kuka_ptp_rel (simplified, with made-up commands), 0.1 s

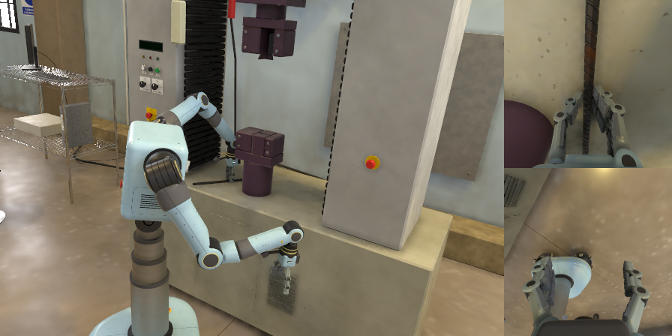R joints 29 0 86 0 -115 0, 495 -242 642, -11 0 -99, 0 -100 0, 104. L joints -52 126 77 140 -40 -7, 448 600 729, 0 1 -100, -17 99 1, 15. Torso joints 305. Camera 7 -1528 1622, 24 91 -35, 97 -23 7

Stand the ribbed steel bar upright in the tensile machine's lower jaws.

R: PTP_REL {A1 -0.13, A2 0.18, A3 0.21, A4 0.27, A5 -0.02, A6 0.02}
L: PTP_REL {A1 2.00, A2 -0.84, A3 0.86, A4 -2.27, A5 -1.09, A6 1.36}
L: GRIP(0.1)
